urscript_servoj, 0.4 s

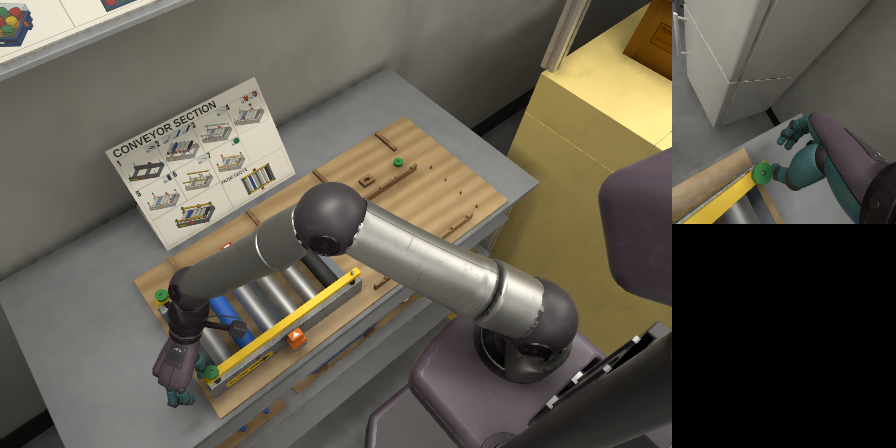R joints -38 64 8 70 42 47 -109, 408 477 136, 0 0 -100, -51 86 0, 30, tips 15 26 124, 24 70 125, 6 71 125, -10 40 66, -21 39 59. Torso joints 877. Base. Camera 8 417 1130, 44 -33 -83, -61 -79 -1
servoj([-0.6674, 1.1164, 0.1309, 1.2222, 0.7408, 0.8237, -1.9104])
rq_move(176)
set_thumb([0.015, 0.026, 0.124])
set_index([0.024, 0.070, 0.125])
set_middle([0.006, 0.071, 0.125])
set_ring([-0.010, 0.040, 0.066])
set_little([-0.021, 0.039, 0.059])
set_torso([0.877])
set_base([0.000, 0.000, 0.0000])

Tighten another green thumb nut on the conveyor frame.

servoj([-0.6127, 1.0525, 0.1649, 1.3781, 0.7606, 0.7616, -1.9952])
rq_move(161)
set_thumb([0.015, 0.020, 0.124])
set_base([0.000, 0.000, -0.0006])
